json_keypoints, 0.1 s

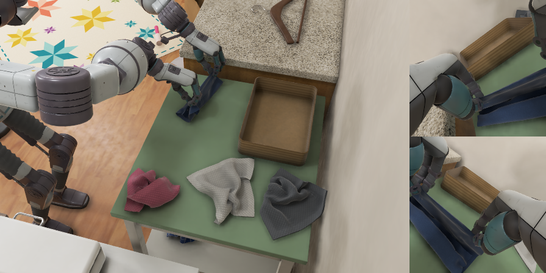R 708 130 85, 22 1 -98, 98 2 22, 0, tips 20 56 150, 30 70 155, 6 63 151. L 751 303 80, 21 -3 -98, -97 12 -21, 0, tips 21 -53 151, 29 -70 154, 5 -65 152. Camera 1004 -855 1079, -16 63 -76, 97 23 -1
{"right": {"points": [681.9, 129.2, 202.1, 698.7, 129.7, 82.9, 718.2, 130.1, 87.3], "thumb": [19.9, 56.3, 150.1], "index": [30.0, 69.7, 154.8], "middle": [6.0, 62.7, 151.5]}, "left": {"points": [725.9, 306.2, 197.7, 741.3, 304.0, 78.3, 760.7, 301.5, 82.5], "thumb": [20.7, -52.8, 150.9], "index": [28.6, -70.0, 154.2], "middle": [5.3, -64.9, 152.5]}}

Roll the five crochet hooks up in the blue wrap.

{"right": {"points": [696.4, 129.3, 206.6, 709.5, 129.7, 86.9, 729.1, 130.1, 90.7], "thumb": [24.4, 75.6, 141.8], "index": [28.9, 49.3, 146.0], "middle": [6.3, 59.7, 149.9]}, "left": {"points": [741.4, 306.7, 201.8, 753.5, 304.1, 82.0, 773.0, 301.7, 85.7], "thumb": [25.1, -74.2, 141.8], "index": [28.7, -52.5, 146.8], "middle": [6.0, -59.6, 149.8]}}
